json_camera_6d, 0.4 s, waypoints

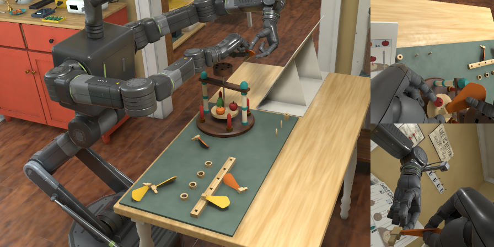R 222 -257 1682, 80 27 54, 39 -91 -11, 0, tips 15 40 124, 17 51 125, 6 45 62, -10 43 56, -22 42 51. L 258 -265 1738, -76 64 -10, -65 -75 12, 12, tips 15 -28 124, 15 -66 126, 6 -43 75, -10 -40 66, -21 -39 60. Base. Camera 955, -8 -85 -52
{"right": {"position": [0.222, -0.257, 1.682], "rotation": [-0.462, -0.303, 0.834, 0.392, -0.913, -0.114], "gripper": 0.000, "thumb": [0.015, 0.040, 0.124], "index": [0.017, 0.051, 0.125], "middle": [0.006, 0.045, 0.062], "ring": [-0.010, 0.043, 0.056], "little": [-0.022, 0.042, 0.051]}, "left": {"position": [0.258, -0.265, 1.738], "rotation": [0.001, -0.155, -0.988, -0.647, -0.753, 0.118], "gripper": 0.012, "thumb": [0.015, -0.028, 0.124], "index": [0.015, -0.066, 0.126], "middle": [0.006, -0.043, 0.075], "ring": [-0.010, -0.040, 0.066], "little": [-0.021, -0.039, 0.060]}, "base": [0.000, 0.000, 0.000]}

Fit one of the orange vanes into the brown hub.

{"right": {"position": [0.221, -0.257, 1.682], "rotation": [-0.462, -0.303, 0.834, 0.392, -0.913, -0.114], "gripper": 0.000, "thumb": [0.021, 0.061, 0.115], "index": [0.021, 0.029, 0.114], "middle": [0.006, 0.045, 0.062], "ring": [-0.010, 0.043, 0.056], "little": [-0.022, 0.042, 0.051]}, "left": {"position": [0.238, -0.250, 1.736], "rotation": [0.003, -0.148, -0.989, -0.636, -0.763, 0.113], "gripper": 0.009, "thumb": [0.015, -0.031, 0.124], "index": [0.015, -0.063, 0.126], "middle": [0.006, -0.043, 0.075], "ring": [-0.010, -0.040, 0.067], "little": [-0.021, -0.039, 0.060]}, "base": [0.000, 0.000, 0.000]}
